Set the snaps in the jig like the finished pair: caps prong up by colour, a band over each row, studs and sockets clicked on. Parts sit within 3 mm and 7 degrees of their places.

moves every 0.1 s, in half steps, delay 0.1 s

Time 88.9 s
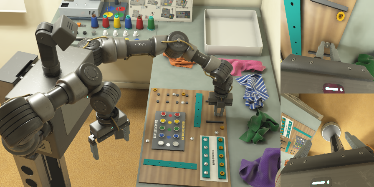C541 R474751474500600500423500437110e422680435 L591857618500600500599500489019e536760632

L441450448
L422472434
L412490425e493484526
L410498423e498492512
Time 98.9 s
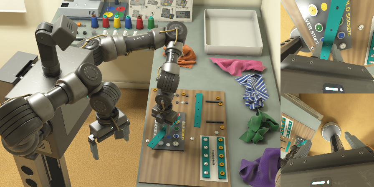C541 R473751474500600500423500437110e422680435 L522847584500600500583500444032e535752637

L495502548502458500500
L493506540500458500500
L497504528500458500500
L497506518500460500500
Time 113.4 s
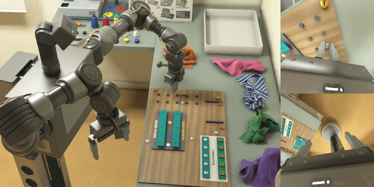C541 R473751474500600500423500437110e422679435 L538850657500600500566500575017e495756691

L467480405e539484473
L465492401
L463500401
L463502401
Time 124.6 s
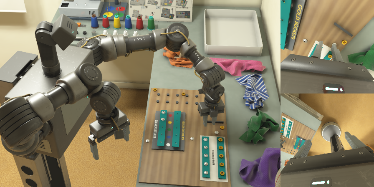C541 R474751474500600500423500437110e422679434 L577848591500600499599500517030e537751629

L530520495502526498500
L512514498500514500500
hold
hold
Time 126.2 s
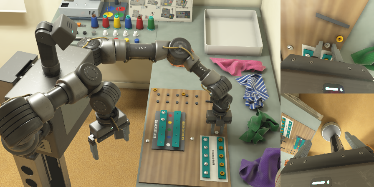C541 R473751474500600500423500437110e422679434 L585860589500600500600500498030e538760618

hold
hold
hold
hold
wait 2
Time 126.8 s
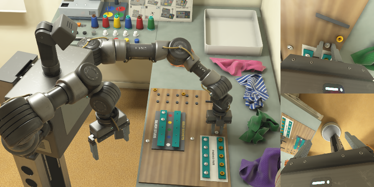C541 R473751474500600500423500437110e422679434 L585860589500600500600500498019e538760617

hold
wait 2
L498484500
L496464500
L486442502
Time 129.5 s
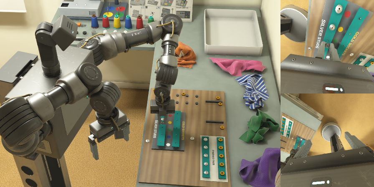C541 R473751474500600500423500437110e422680435 L520847595500600500600500498016e531750648

L500532506
L500522502500500498500
L500512500
L498508500
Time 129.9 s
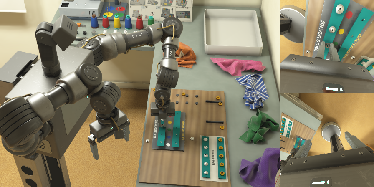C541 R474751474500600500423500437110e422680435 L521852596500600500600500498016e531754648

L500506500
L500506500
hold
hold
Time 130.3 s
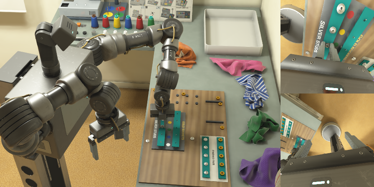C541 R473751474500600500423500437110e422680435 L520854596500600500600500498016e531755648

hold
L500500500500500500510
hold
hold
hold
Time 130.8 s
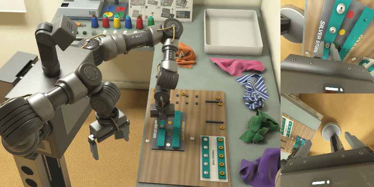C541 R473751474500600500423500437110e422680435 L521854595500600500600500498026e531755648

L500492500
L502478498
L520468491500500500504
L547470479500502500500
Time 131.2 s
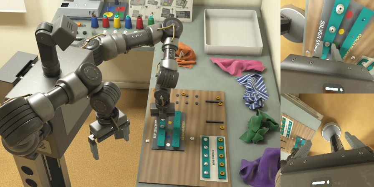C541 R474751474500600500423500437110e422680435 L521851595500600500600500498030e531754648

L571480468500504500500e511474472
L589490463500506500500
L595498459500506500500
L595502459500506500500
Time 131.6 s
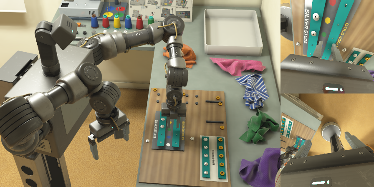C541 R473751474500600500423500437110e422679434 L535848589500600500600500495030e533749643

L587504462500506500500
L575510468500506498500
L555516476500506498500
L534518485
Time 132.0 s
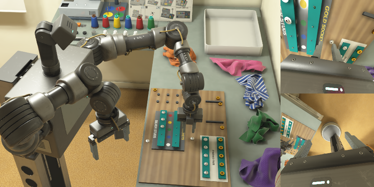C541 R474751474500600500423500437110e422679434 L552849582500600500600500491030e536750634

L516514494500502500500
hold
L500502500
hold
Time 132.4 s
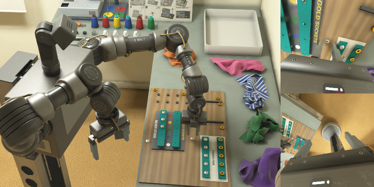C541 R474751474500600500423500437110e422679434 L555852581500600500599500489030e537752630

hold
L500518500
L500534500e502518492
L500540500e502518488
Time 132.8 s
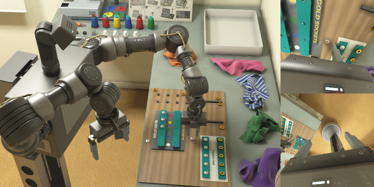C541 R473751474500600500423500437110e422679434 L555854581500600500599500489030e537753630

L500532500
L498520500
L498510500
L500504500
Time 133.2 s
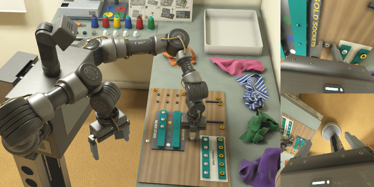C541 R474751474500600500423500437110e422680435 L555860580500600500599500489030e537756628

hold
hold
L500500500500500500483
hold
hold
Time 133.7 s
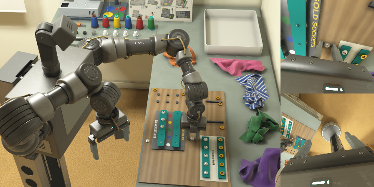C541 R474751474500600500423500437110e422680435 L555860581500600500599500489030e537757628

hold
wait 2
L498482500
L496462500
L484440502
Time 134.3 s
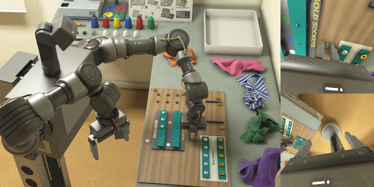C541 R474751474500600500423500437110e422680435 L555859581500600500599500489017e537756628

L464432503
L432442504
L406462505
L390484507e495486520
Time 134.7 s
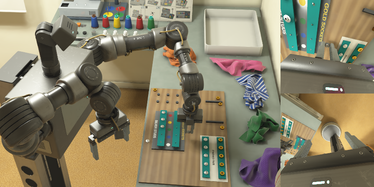C541 R474751474500600500423500437110e422680435 L548847581500600500599500489017e536749633

L392496507
L402504505
L418508504
L444508502
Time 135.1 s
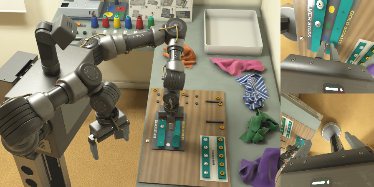C541 R473751474500600500423500437110e422679434 L527845582500600500599500489017e535748635

L464510503
L482506501
hold
hold
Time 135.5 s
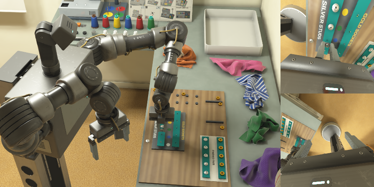C541 R473751474500600500423500437110e422679434 L519847583500600500599500489017e536750634

hold
L502516502
L502532506
L502534506
L502522504
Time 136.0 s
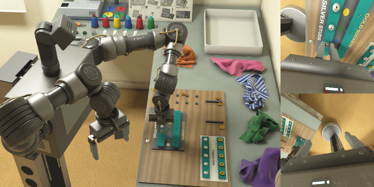C541 R473751474500600500423500437110e422679434 L519850583500600500599500489017e536753634

L500512500
L498508500
L500506498
L500506500
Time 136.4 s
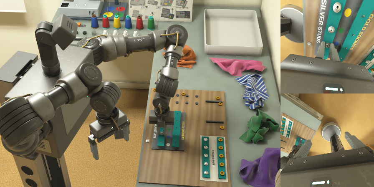C541 R473751474500600500423500437110e422679434 L519853584500600500599500489017e536755634

hold
hold
hold
L500500500500500500510
L500500500500500500509
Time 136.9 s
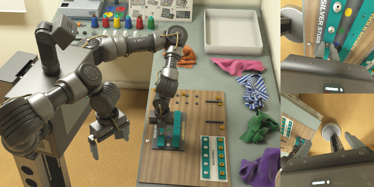C541 R473751474500600500423500437110e422679434 L519854584500600500599500489017e536756634

hold
hold
L500498500
L500494500
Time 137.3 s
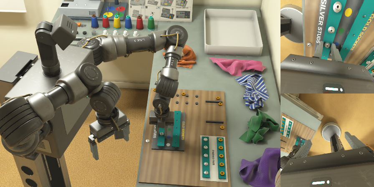C541 R474751474500600500423500437110e422679434 L519854584500600500599500489026e536756634

L500486500500508500504
L498480500500524500500e500480498
L494478498500534500500e502478492
L486480496500540500500e502478490
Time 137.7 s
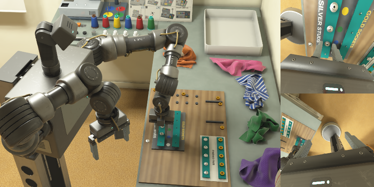C541 R474751474500600500423500437110e422679434 L519851584500600500598500479030e536754635

L480482493500540500500e502488488
L474490493500540500500e505496482
Re500498500 L474492491500538500500
L474496491500538500500
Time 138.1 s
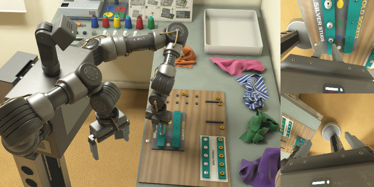C541 R473751474500600500423500437110e422680435 L515848582500600500589500454030e536751632

L470500493500538500500
L472498491500540500500
L470502491500540500500
L472502491500540500500
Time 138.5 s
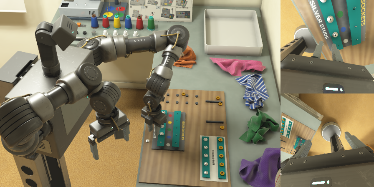C541 R473751474500600500423500437110e422680435 L510848581500600500573500432030e537752628

L472504491500538500500
L474508491500538500500e505508470
L478512493500540500500e505510474
L484514496500540500500
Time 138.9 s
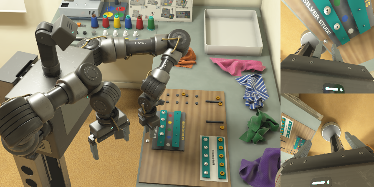C541 R473751474500600500423500437110e422680435 L504849579500600500552500415030e538753622

L490514498500538500500
L496512500500538500500
L498508500500532500500
hold
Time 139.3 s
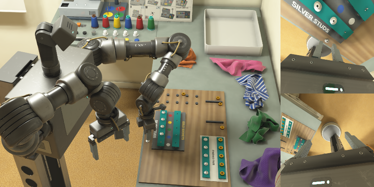C541 R473751474500600500423500437110e422680435 L503852578500600500528500404030e538756620

L500500500
hold
hold
L500518502
L500536502
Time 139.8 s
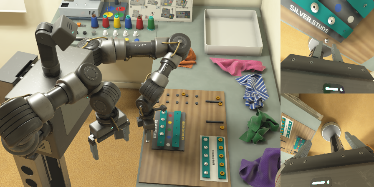C541 R473751474500600500423500437110e422680435 L503852578500600500524500403030e538757620

L500540502
L500530500
L500520500
L498512500
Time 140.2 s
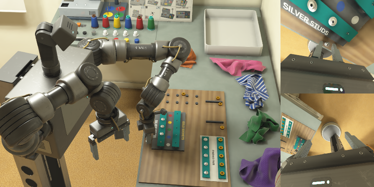C541 R474751474500600500423500437110e422680435 L503858579500600500524500403030e538763621

hold
L500502498
hold
L500500500500500500484
hold
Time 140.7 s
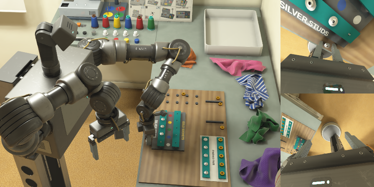C541 R473751474500600500423500437110e422680435 L503860579500600500524500403030e538765621

hold
hold
hold
hold
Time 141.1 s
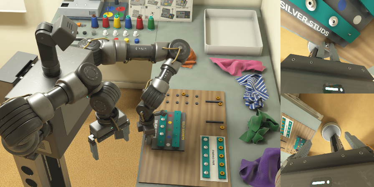C541 R473751474500600500423500437110e422680435 L503860579500600500524500403016e538765621

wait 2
L500486500
L500470500
L504452496
L512444494e504440498
L532446485
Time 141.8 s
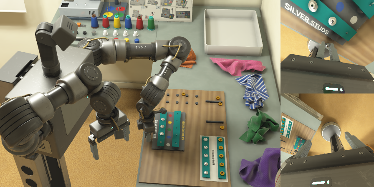C541 R474751474500600500423500437110e422680435 L503855578500600500524500403016e538760621

L551458475
L557478472
L553492475
L538502483
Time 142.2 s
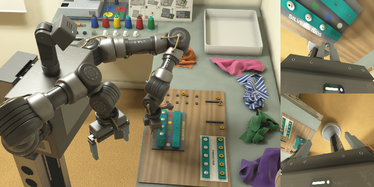C541 R473751474500600500423500437110e422679435 L511846574500600500524500403016e538751622

L524504489
L510504494
hold
hold
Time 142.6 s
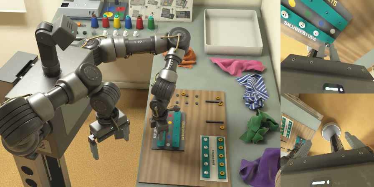C541 R474751474500600500423500437110e422679435 L517847572500600500524500403016e538751622

L500500500
hold
L502508500
L504524502
L506532502
L504528502
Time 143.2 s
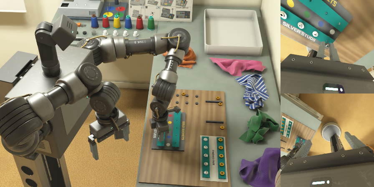C541 R473751474500600500423500437110e422679435 L517849572500600500524500403016e538752622

L502516500
L500510500
L500508500
L500506500
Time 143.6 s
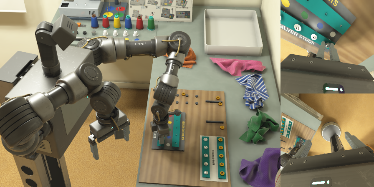C541 R474751474500600500423500437110e422679435 L518853572500600500524500403016e538756622

L500504500
hold
hold
hold
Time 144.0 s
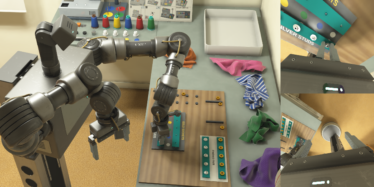C541 R473751474500600500423500437110e422679435 L518854572500600500524500403016e538756622

L500500500500500500510
hold
hold
hold
L500492502
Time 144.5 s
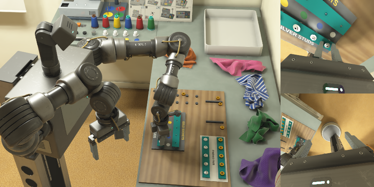C541 R474751474500600500423500437110e422679435 L518854572500600500524500403026e538757622

L500476506
L499466526500496500505
L496470556500490500500e490470558
L496480586500480500500
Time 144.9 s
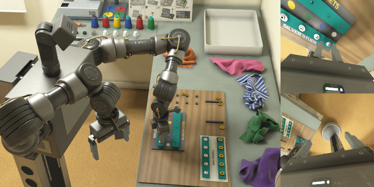C541 R474751473500600500423500437110e422679435 L518849575500600500526500403032e538754624

L495490604500470500500
L495498614500462500500
L495500614500460500500
L495500612500460500500
